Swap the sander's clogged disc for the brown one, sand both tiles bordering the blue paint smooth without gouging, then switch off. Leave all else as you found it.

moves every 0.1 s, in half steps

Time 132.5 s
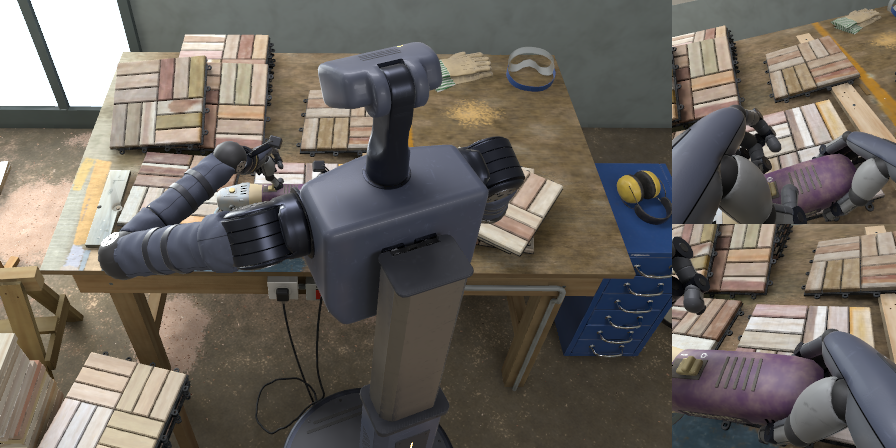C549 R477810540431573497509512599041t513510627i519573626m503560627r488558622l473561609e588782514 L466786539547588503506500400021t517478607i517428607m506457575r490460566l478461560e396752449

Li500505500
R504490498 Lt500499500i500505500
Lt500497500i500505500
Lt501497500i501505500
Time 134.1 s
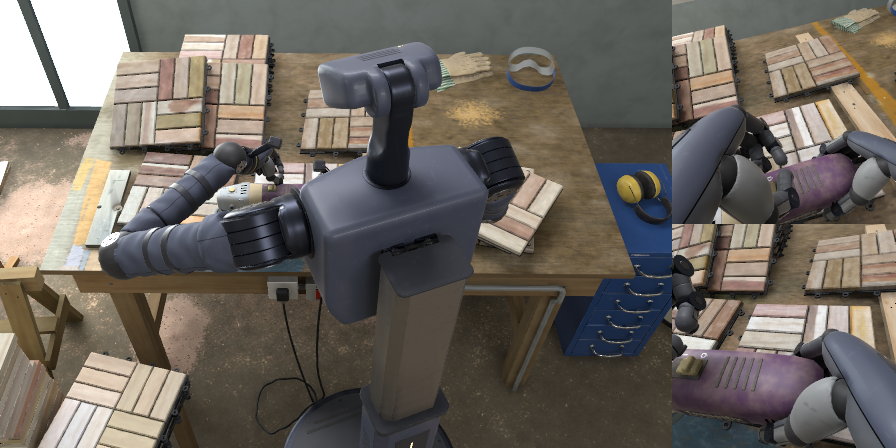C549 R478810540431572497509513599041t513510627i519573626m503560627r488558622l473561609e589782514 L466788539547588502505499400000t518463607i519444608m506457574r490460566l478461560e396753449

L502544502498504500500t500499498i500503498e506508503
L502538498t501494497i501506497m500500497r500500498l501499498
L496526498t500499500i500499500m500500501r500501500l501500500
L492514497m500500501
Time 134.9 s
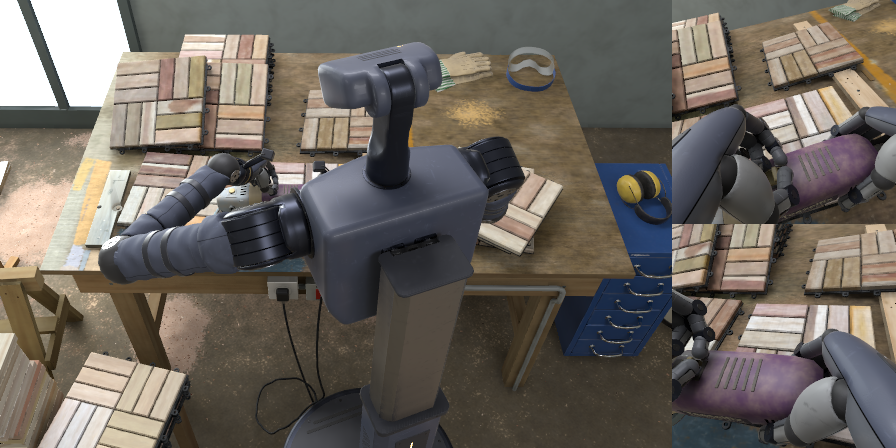C549 R477810540431573497509513599041t513510627i519573626m503560627r488558622l473561609e588782514 L461797540548588500503498400000t519462606i519444608m506456574r490460566l479461560e396753447

R504490498501500510500 L482498498
L496496498t499501500
R504490498 L510486499
L520470498t498501500
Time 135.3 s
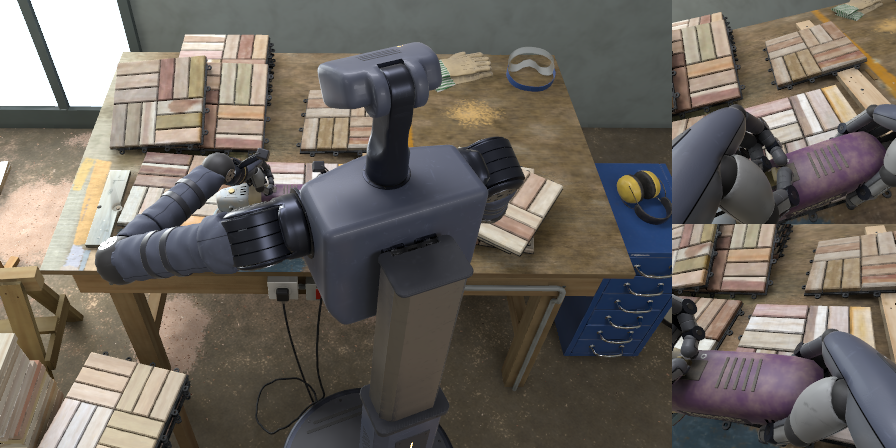C549 R477810540432573498509512599041t513510627i519573626m503560627r488558622l473561609e588782514 L459796540547588500504498400000t518462606i519444608m506456574r490460566l479461560e395752446

L518458498
L508448497t500500501
L489434491t501500500
L468426482
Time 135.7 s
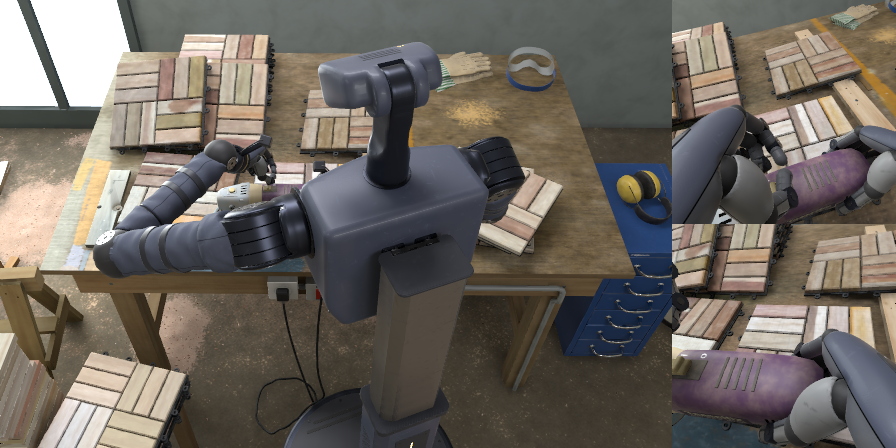C549 R477810541431573497509512599041t513510627i519573626m503560627r488558622l473561609e588782514 L460785539547588500504498400000t517463607i519444608m506456574r490460566l479461560e393749447

L443440471502502500500
L424460461
L417474456
L414480458
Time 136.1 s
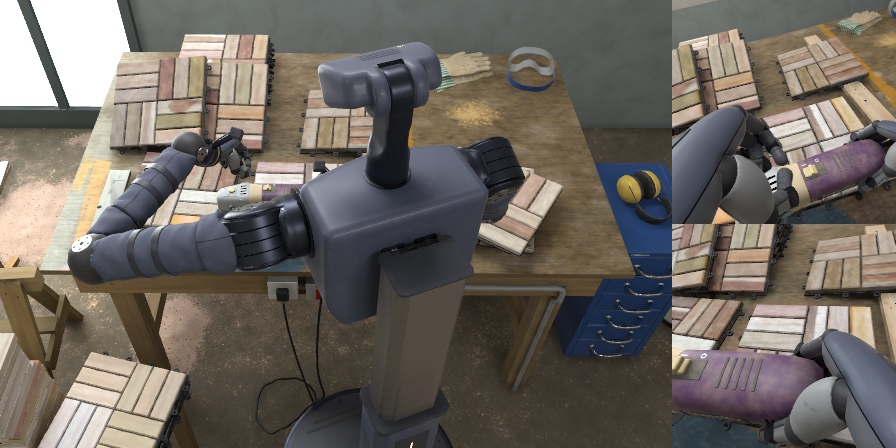C549 R477810540431573497509512599041t513510627i519573626m503560627r488558622l473561609e589782514 L444775532547588501503499400000t518463606i519444608m506456574r490460566l479461560e388739434

L414482460
L414484458
L412482458
L413482456
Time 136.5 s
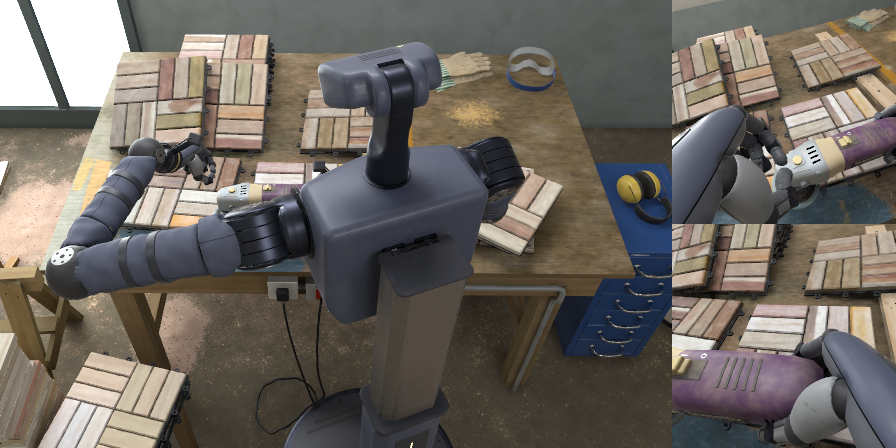C549 R477810540431573497509512599041t513510627i519573626m503560627r488558622l473561609e589782514 L425772523547588501503499400000t518463606i519444608m506456574r490460566l479461560e386729420

L415482456
L414482458
L414482458502500502500
L416482460
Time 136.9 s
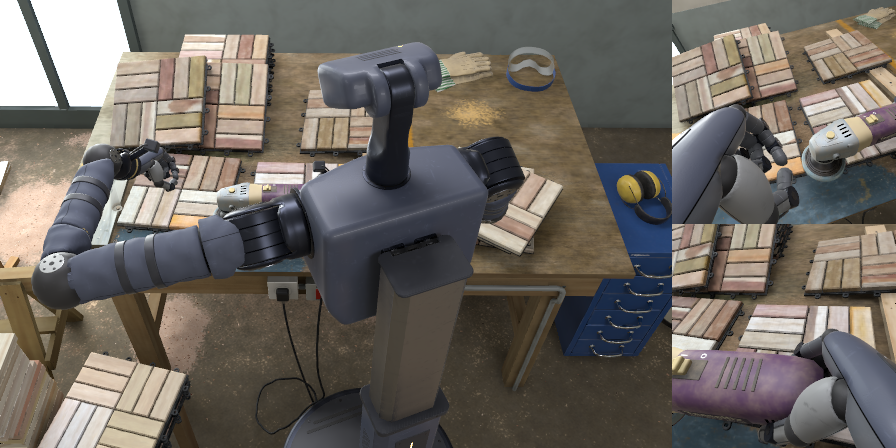C549 R477810540431573497509512599041t513510627i519573626m503560627r488558622l473561609e589782514 L405768514547588501503500400000t518463606i519444608m506456574r490460566l479461560e386721410

L430484466500502500500
L447488472
L472494483500500500500
hold
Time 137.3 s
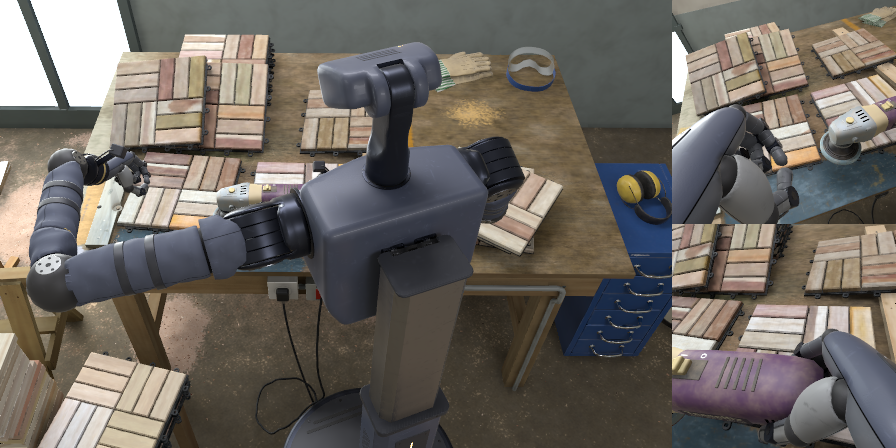C549 R477810540431573497509512599041t513510627i519573626m503560627r488558622l473561609e589782514 L393766508547588501503500400000t518463606i519444608m506456574r490460566l479461560e387717406

hold
hold
hold
hold
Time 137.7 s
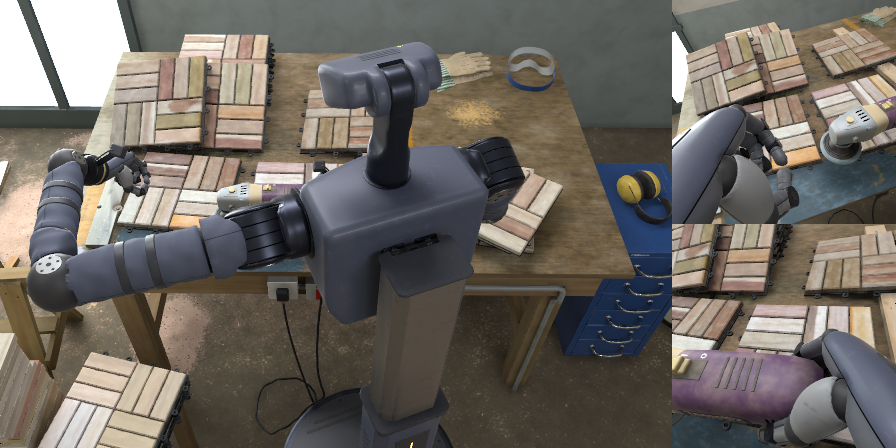C549 R477810540431573497509512599041t513510627i519573626m503560627r488558622l473561609e588782514 L393766509547588501503500400000t518463606i519444608m506456574r490460566l479461560e387717406

hold
hold
hold
hold
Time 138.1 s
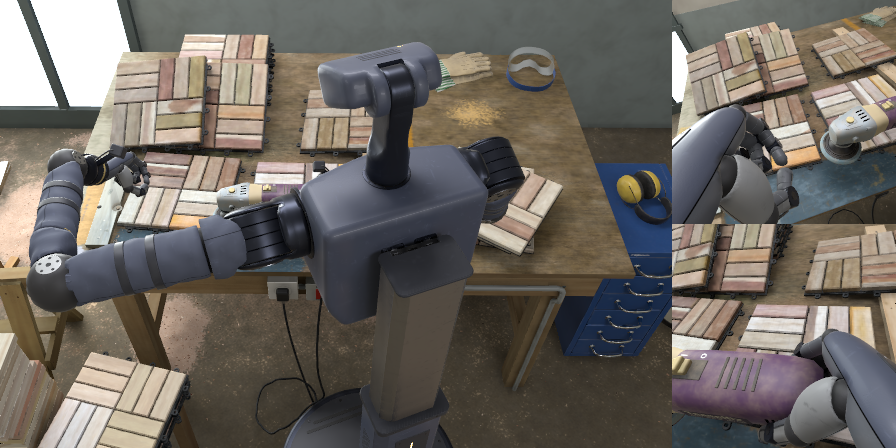C549 R477810540431573497509512599041t513510627i519573626m503560627r488558622l473561609e588782514 L393766509547588501503500400000t518463606i519444608m506456574r490460566l479461560e387717406

hold
Rt510522499m501489496
hold
hold
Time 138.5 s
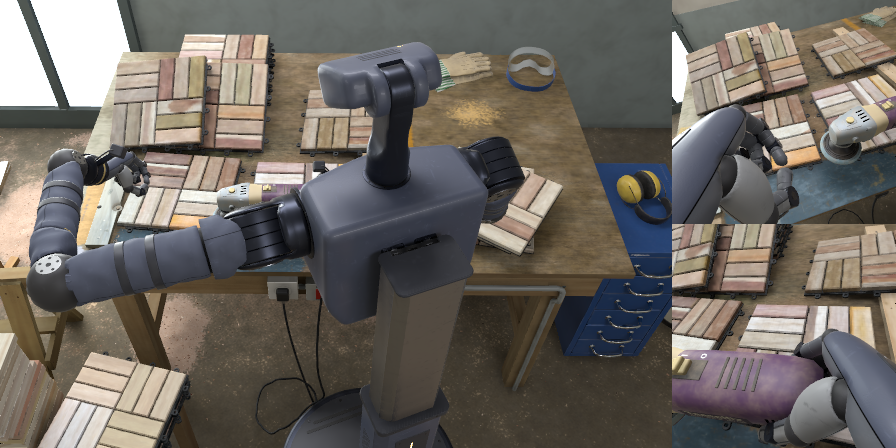C549 R477810540431573497509512599041t513510627i519573626m502560627r488558622l473561609e588782514 L393766509547588501503500400000t518463606i519444608m506456574r490460566l479461560e387717406

hold
hold
hold
hold
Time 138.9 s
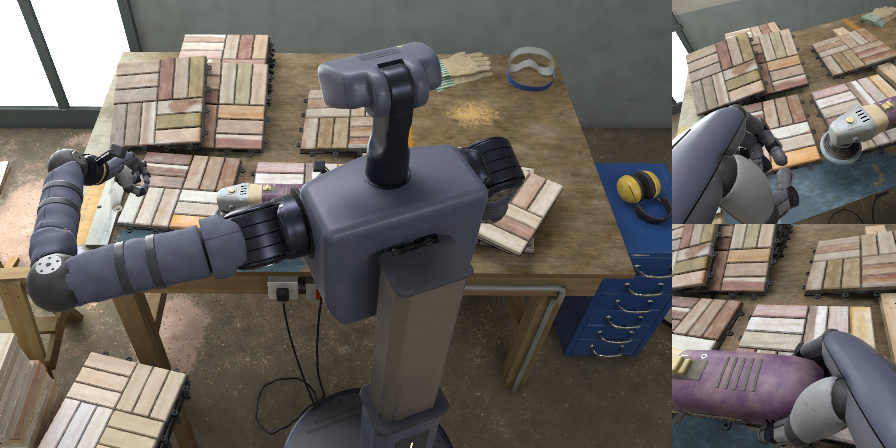C549 R477810540431573497509512599041t513510627i519573626m502560628r488558622l473561609e588782514 L393766509547588501503500400000t518463606i519444608m506456574r490460566l479461560e387717406

hold
hold
hold
hold
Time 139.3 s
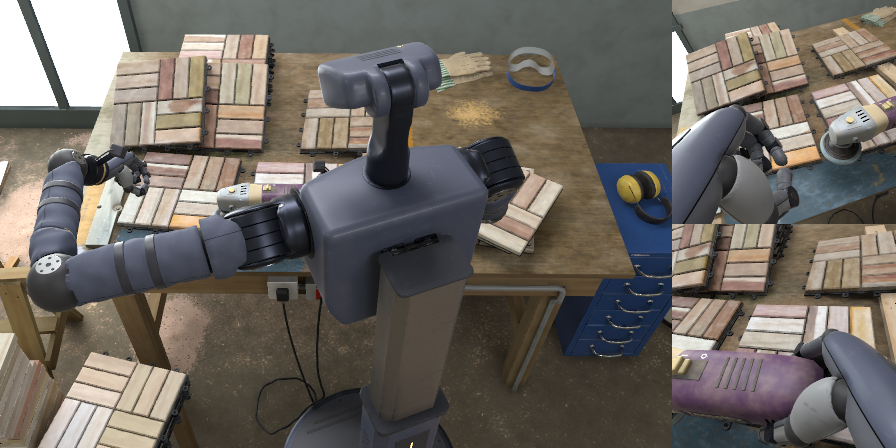C549 R477810540431573497509512599041t513510627i519573626m502560628r488558622l473561609e588782514 L393766509547588501503500400000t518463606i519444608m506456574r490460566l479461560e387717406

hold
hold
hold
hold
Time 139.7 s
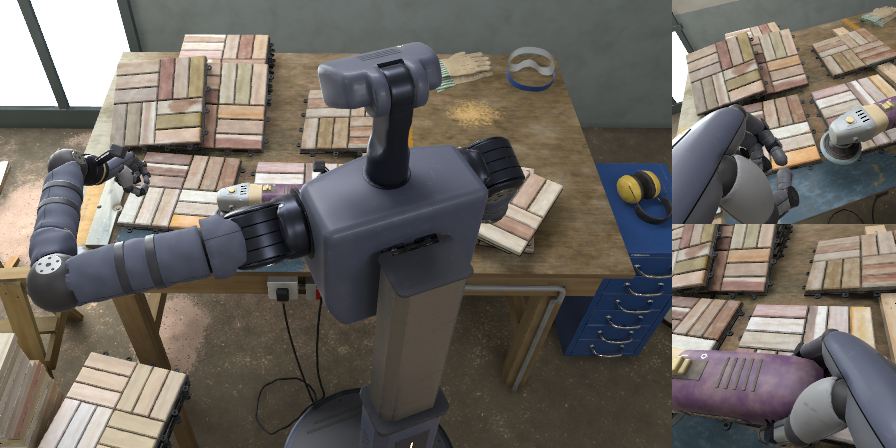C549 R477810540431573497509512599041t513510627i519573626m502560628r488558622l473561609e588782514 L393766509547588501503500400000t518463606i519444608m506456574r490460566l479461560e387717406

hold
hold
hold
hold
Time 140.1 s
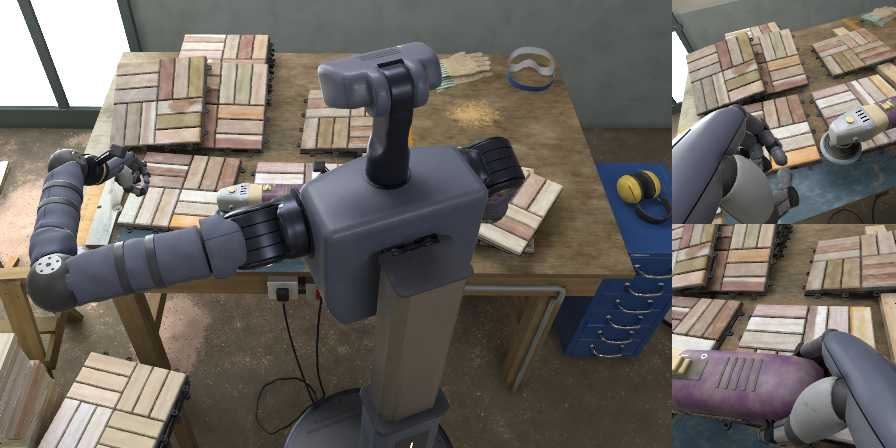C549 R477810540431573497509512599041t513510627i519573626m502560628r488558622l473561609e588782514 L393766509547588501503500400000t518463606i519444608m506456574r490460566l479461560e387717406

hold
hold
hold
hold
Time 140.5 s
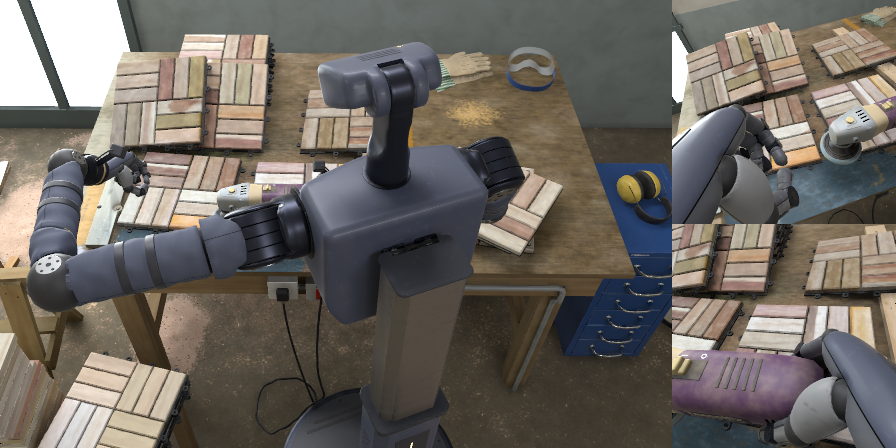C549 R477810540431573497509512599041t513510627i519573626m502560628r488558622l473561609e588782514 L393766509547588501503500400000t518463606i519444608m506456574r490460566l479461560e387717406

hold
hold
hold
hold
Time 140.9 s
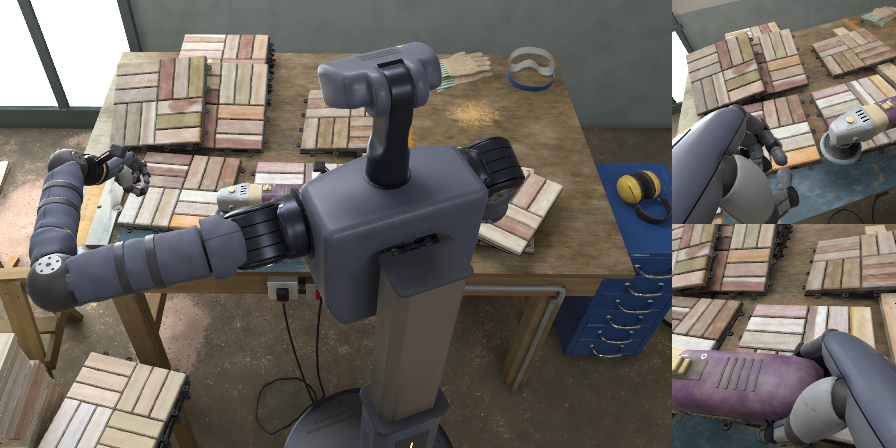C549 R477810540431573497509512599041t513510627i519573626m502560628r488558622l473561609e588782514 L393766509547588501503500400000t518463606i519444608m506456574r490460566l479461560e387717406

hold
hold
hold
hold
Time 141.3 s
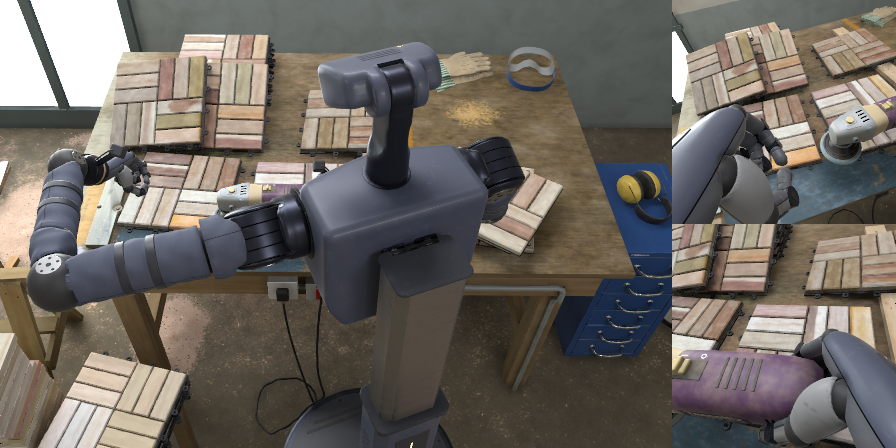C549 R477810540431573497509512599041t513510627i519573626m502560628r488558622l473561609e588782514 L393766509547588501503500400000t518463606i519444608m506456574r490460566l479461560e387717406

hold
hold
hold
hold
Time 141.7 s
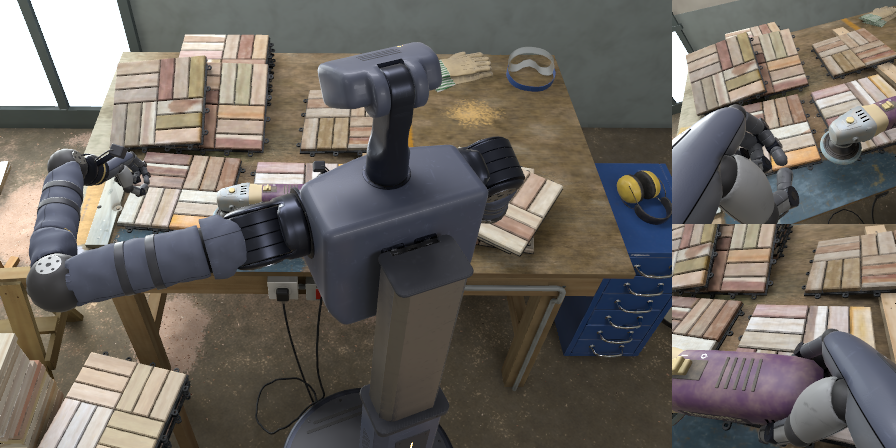C549 R477810540431573497509512599041t513510627i519573626m502560628r488558622l473561609e588782514 L393766509547588501503500400000t518463606i519444608m506456574r490460566l479461560e387717406

hold
hold
hold
hold
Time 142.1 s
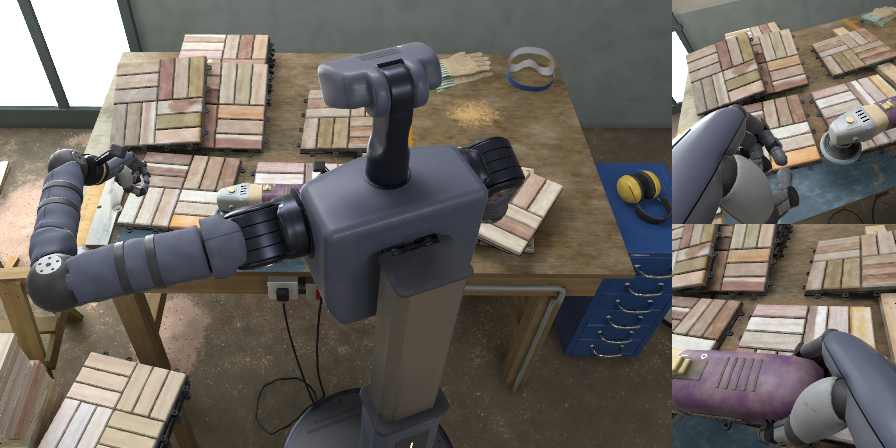C549 R477810540431573497509512599041t513510627i519573626m502560628r488558622l473561609e588782514 L393766509547588501503500400000t518463606i519444608m506456574r490460566l479461560e387717406

hold
hold
hold
hold
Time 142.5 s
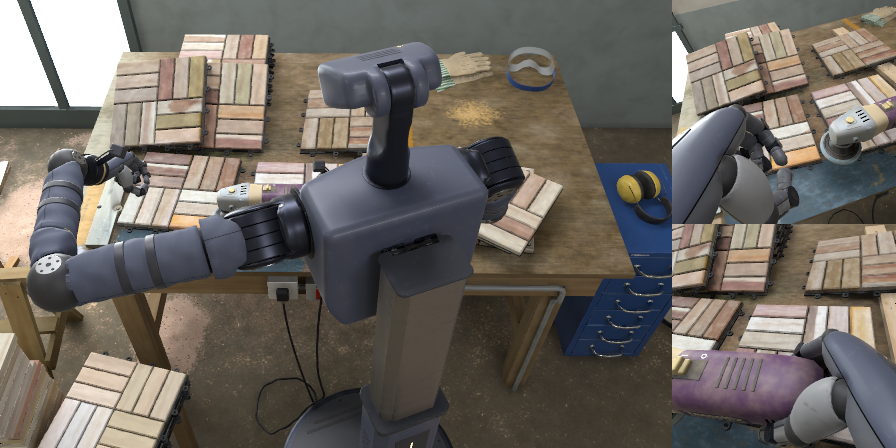C549 R477810540431573497509512599041t513510627i519573626m502560628r488558622l473561609e588782514 L393766509547588501503500400000t518463606i519444608m506456574r490460566l479461560e387717406

hold
hold
hold
hold
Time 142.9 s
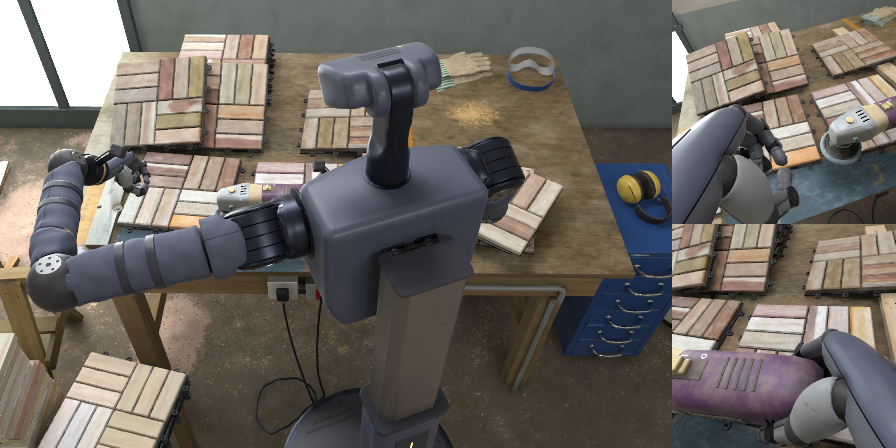C549 R477810540431573497509512599041t513510627i519573626m502560628r488558622l473561609e588782514 L393766509547588501503500400000t518463606i519444608m506456574r490460566l479461560e387717406

hold
hold
hold
hold
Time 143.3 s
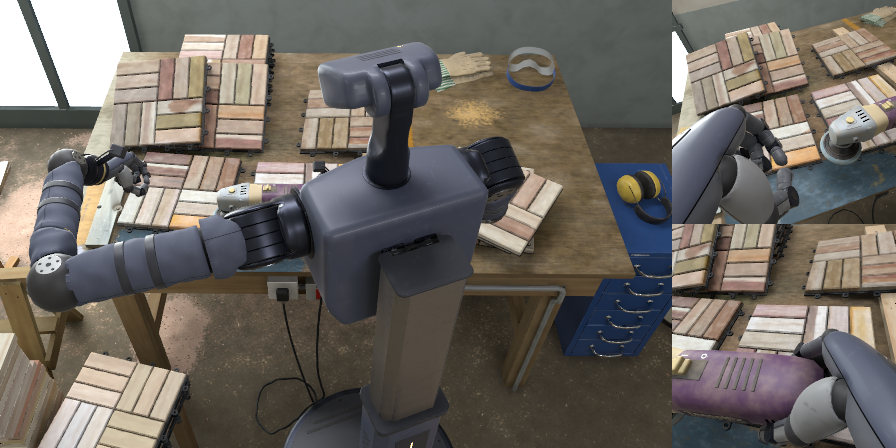C549 R477810540431573497509512599041t513510627i519573626m502560628r488558622l473561609e588782514 L393766509547588501503500400000t518463606i519444608m506456574r490460566l479461560e387717406

R524490487499508510500
R548490471499516510500e528506471
R572492456501524510500e541508457 L504496496
R585492446501530510500e549510439
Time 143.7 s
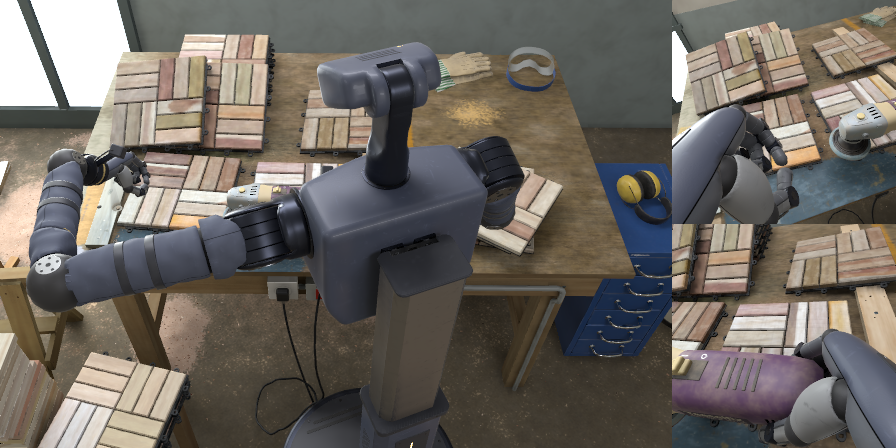C549 R486810536432573505521512597041t513510627i519573626m502560628r488558622l473561609e594784509 L393766509547588501503500400000t518463606i519444608m506456574r490460566l479461560e387718406

R591490442501532512500e552508432
R589488444503532512500e550504431
R589490444503532510500e548498431
R589492444501532510500e546492431
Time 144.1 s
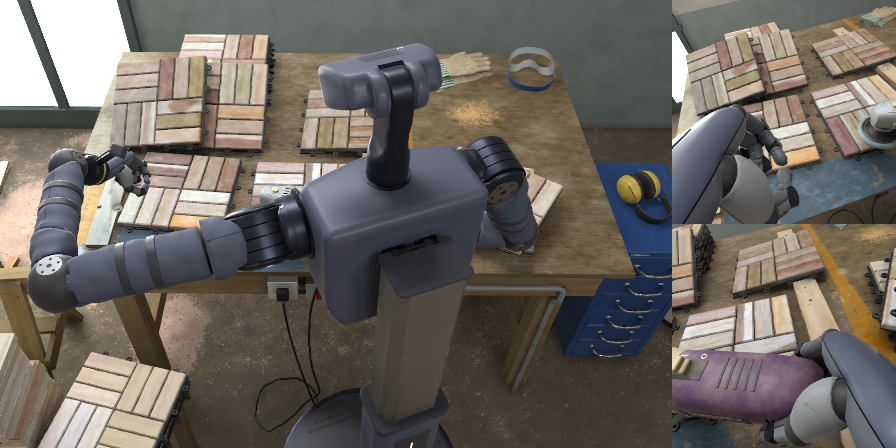C549 R506809524434572523544512589041t513510627i519573626m502560628r488558622l473561609e605786494 L393766509547588501503500400000t518463606i519444608m506456574r490460566l479461560e387718406

R589492442501532510500e546488435
R589492444503532510500e545482439
R589494444505532511500e545478423
R587498444505534509500e547472395 Le500492500
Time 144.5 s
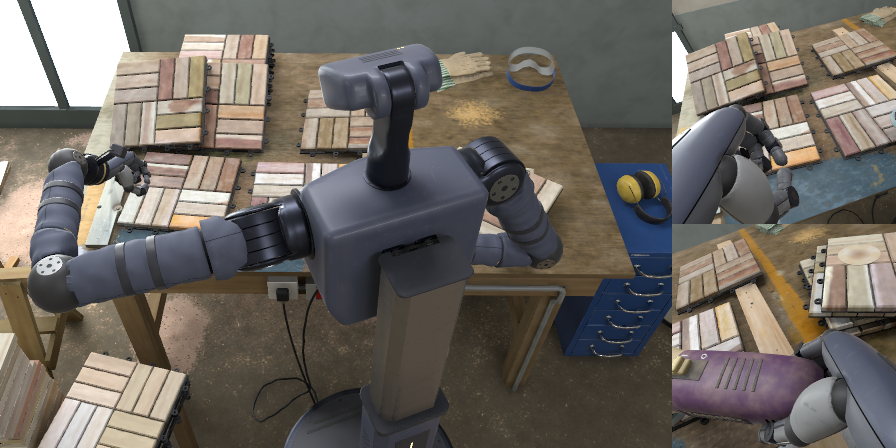C549 R525810513441571538565514575041t513510627i519573626m502560628r488558622l473561609e615784479 L393766509547588501503500400000t518463606i519444608m506456574r490460566l479461560e387718406

R587504444505532509500e544462378
R581514447505530509500e540454382
R561534461505522507500e524460418
R535548478505512507500e508476463
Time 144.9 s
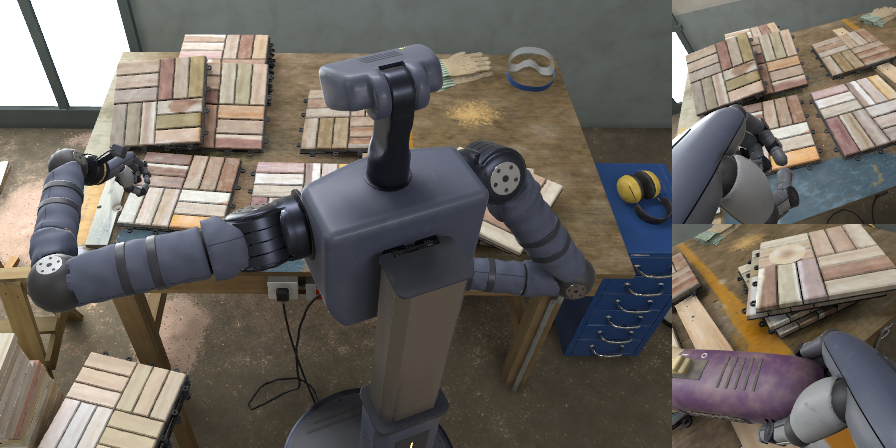C549 R542815503450571550580515559041t513511627i519573626m502560628r488558622l473561609e624777456 L393765508547588501503500400000t518463606i519444608m506456574r490460566l479461560e387717406

R515542492e497490490
R506526499e494496499
R502508498507500507500t503524499i501479494m502486493e494496503
Re496498504
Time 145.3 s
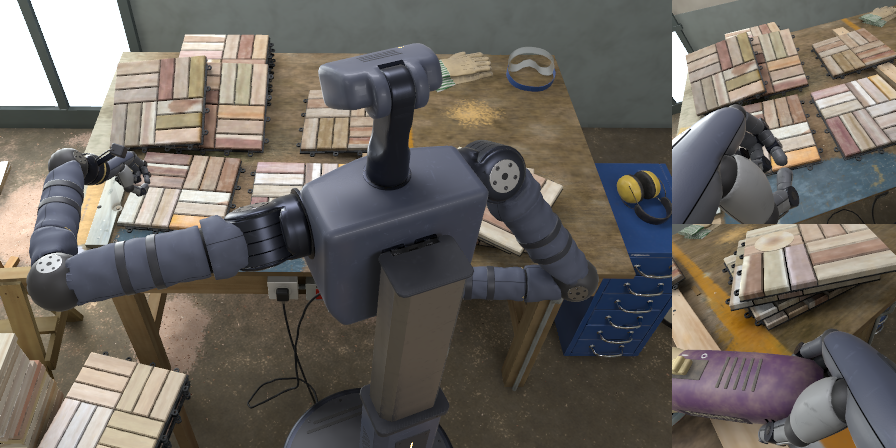C549 R543823503452571550581515557041t512511627i519573626m502560628r488558622l473561609e624776455 L393766509547588501503500400000t518463606i519444608m506456574r490460566l479461560e387717406

hold
hold
R502492500t506524499
hold
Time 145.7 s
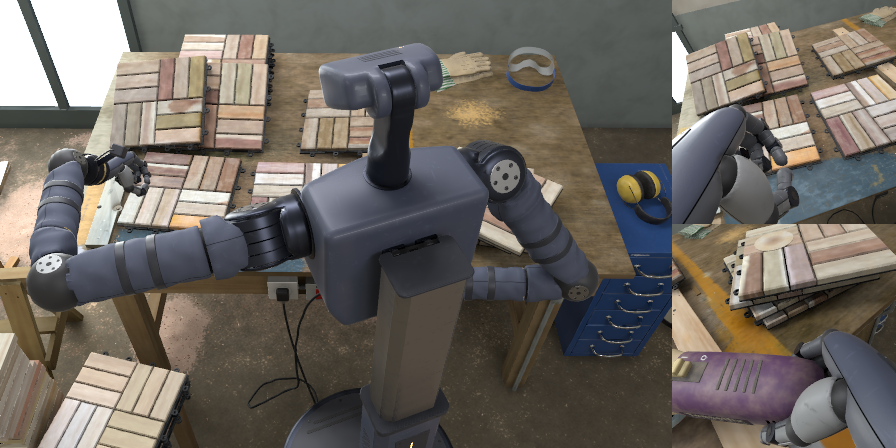C549 R543823502451571550581515557041t511510627i519573626m502560627r488558622l472561609e624776455 L393766509547588501503500400000t518463606i519444608m506456574r490460566l479461560e387717406

hold
Rt507524499m502487494
hold
hold
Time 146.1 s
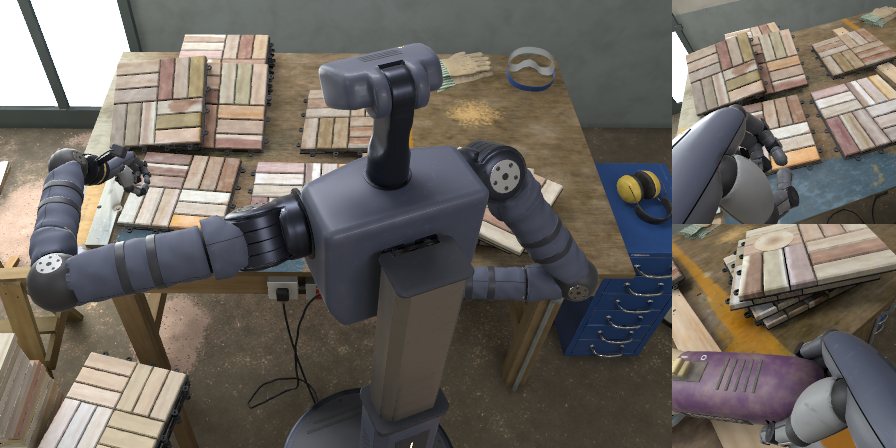C549 R543823502451571550581515557041t511510627i519573626m503560627r488558622l472561609e624776455 L393766508547588501503500400000t518463606i519444608m506456574r490460566l479461560e387717406

hold
hold
hold
Rt508524499i501480494
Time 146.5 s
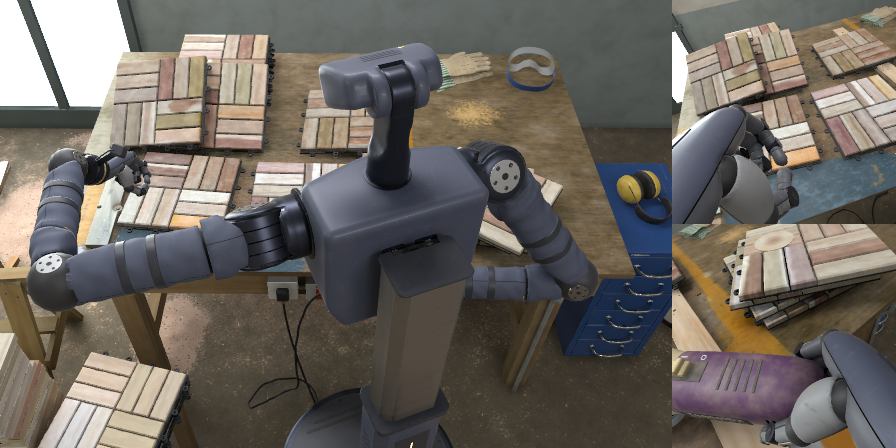C549 R543823503451571550581515557041t511510627i519573626m503560627r488558622l472561609e624776455 L393766509547588501503500400000t518463606i519444608m506456574r490460566l479461560e387717406

hold
hold
hold
hold
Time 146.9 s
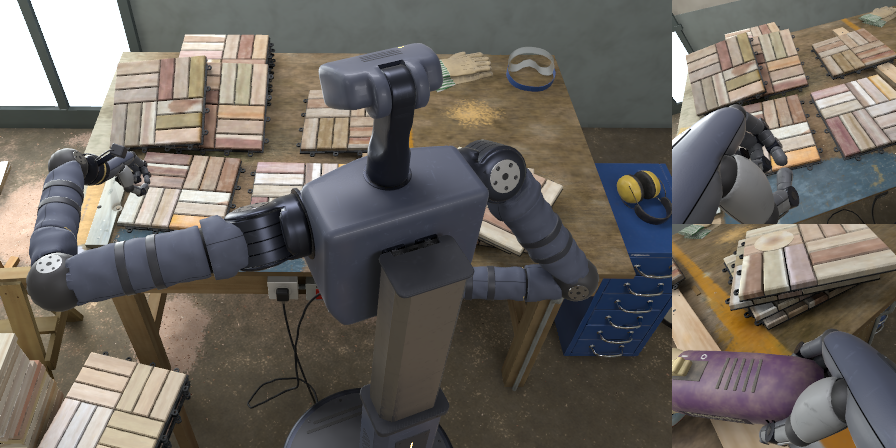C549 R543823503451571550581515557041t512510627i519573626m503560627r488558622l472561609e624776455 L393766509547588501503500400000t518463606i519444608m506456574r490460566l479461560e387717406

hold
hold
hold
Rt509524499
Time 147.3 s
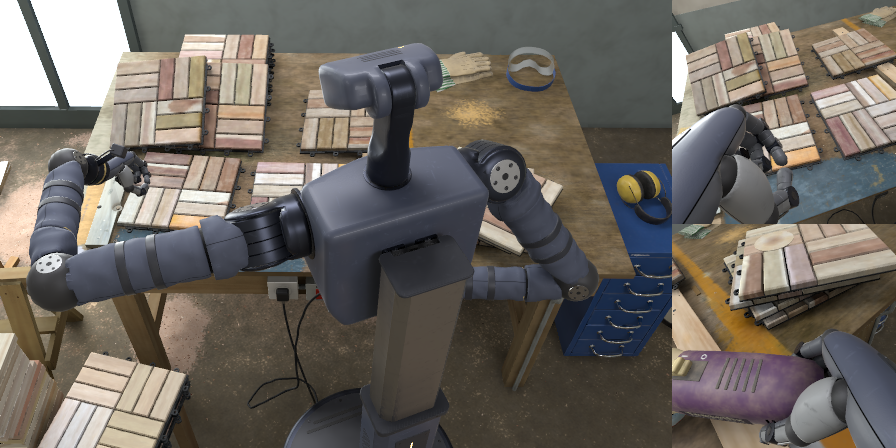C549 R543823502451571550581515557041t512510627i519573625m503560627r488558622l472561609e624776455 L393766509547588501503500400000t518463606i519444608m506456574r490460566l479461560e387717406

hold
hold
hold
hold
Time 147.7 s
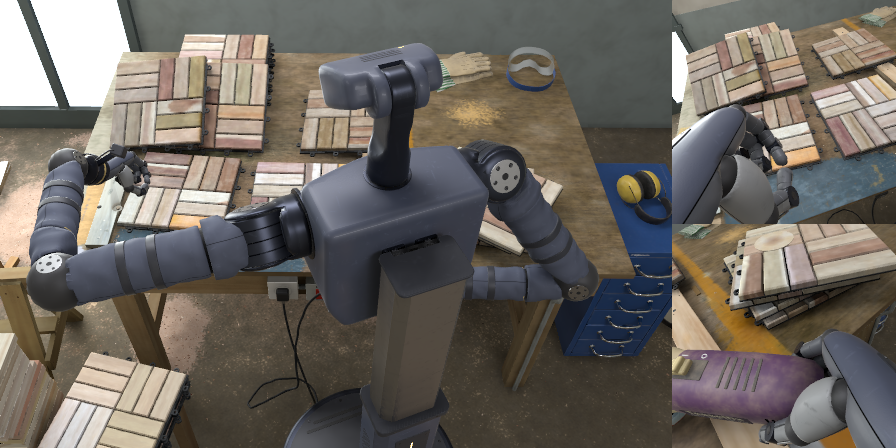C549 R543823502451571550581515557041t512511627i519573626m503560627r488558622l472561609e624776455 L393766509547588501503500400000t518463606i519444608m506456574r490460566l479461560e387717406

hold
hold
hold
hold
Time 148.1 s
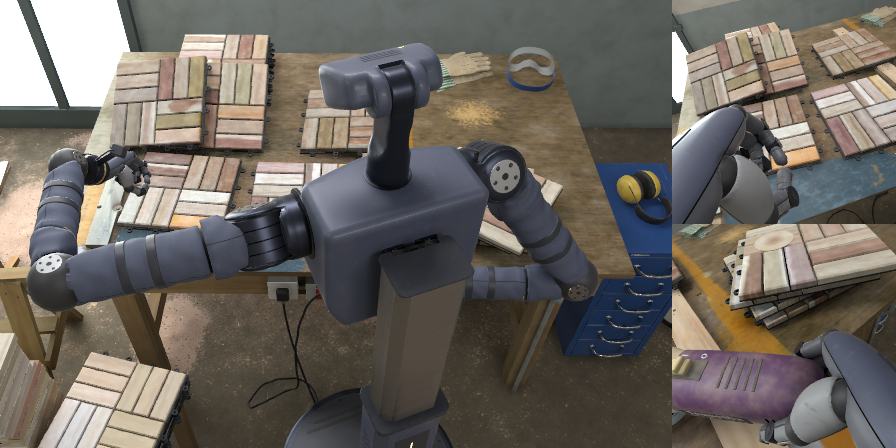C549 R543823502451571550581515557041t512511627i519573626m503560627r488558622l472561609e624776455 L393766509547588501503500400000t518463606i519444608m506456574r490460566l479461560e387717406

hold
hold
hold
hold
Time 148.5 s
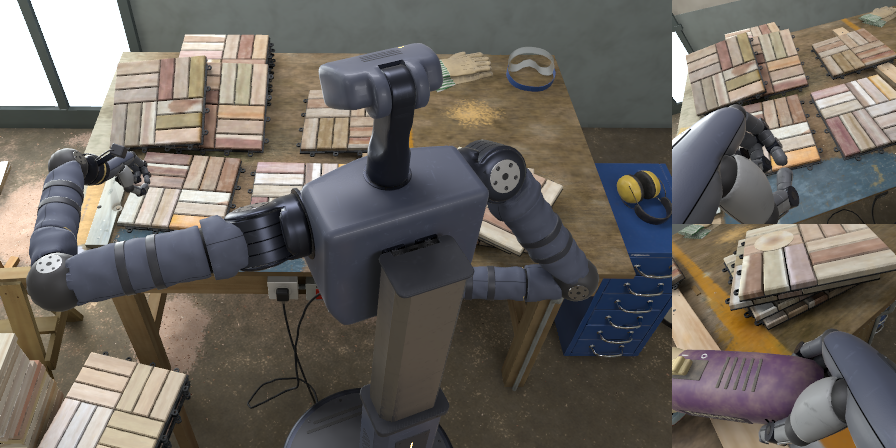C549 R543823502451571550581515557041t512511627i519573626m503560627r488558622l472561609e624776455 L393766509547588501503500400000t518463606i519444608m506456574r490460566l479461560e387717406

hold
hold
hold
hold
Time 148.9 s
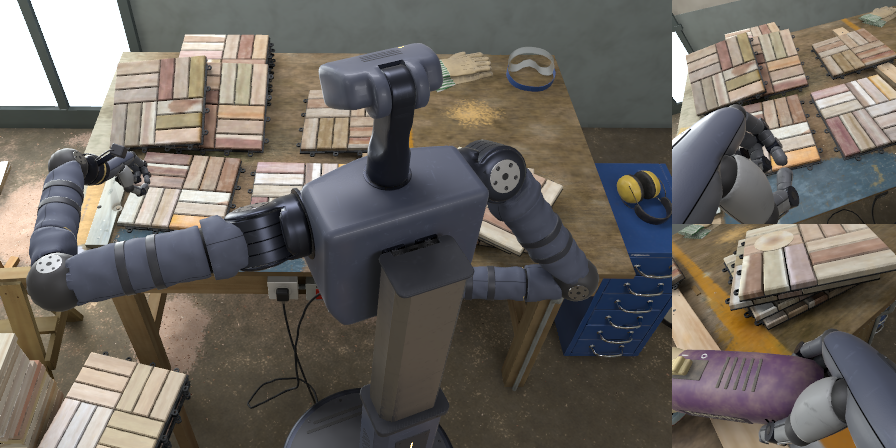C549 R543823502451571550581515557041t512511627i519573626m503560627r488558622l472561609e624776455 L393766509547588501503500400000t518463606i519444608m506456574r490460566l479461560e387717406

Rt510524499
hold
hold
hold
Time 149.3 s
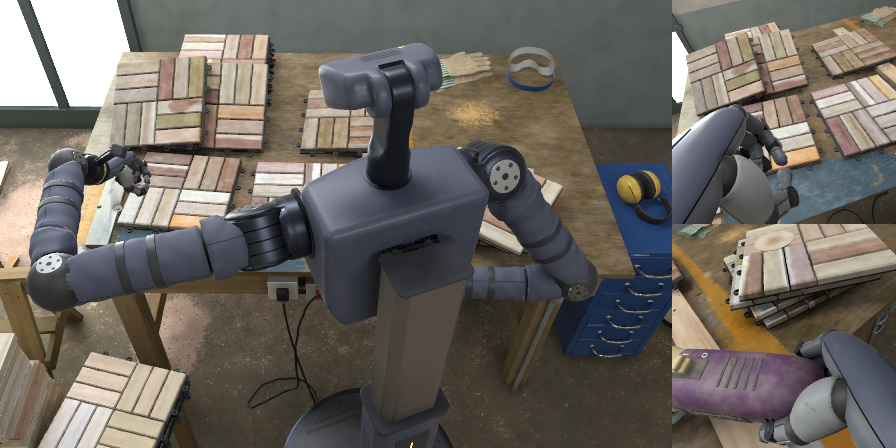C549 R543823502451571550581515557041t513511627i519574626m503560627r488558622l472561609e624776455 L393766509547588501503500400000t518463606i519444608m506456574r490460566l479461560e387717406

hold
R499512494506500503500
R491528493502500498500
R468520502504496496500
